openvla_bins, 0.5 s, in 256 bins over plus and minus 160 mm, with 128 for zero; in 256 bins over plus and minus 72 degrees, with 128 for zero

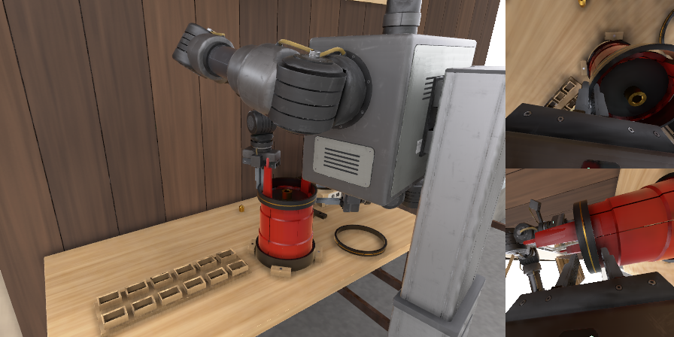R 209 75 973, -100 -1 3, 0 94 35, 42. L 28 54 1012, 0 94 35, 89 15 -42, 6. Base. Camera 631, 0 -94 -35

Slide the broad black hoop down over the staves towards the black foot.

127 128 127 128 128 128 4 128 128 128 128 128 128 1 128 128 128
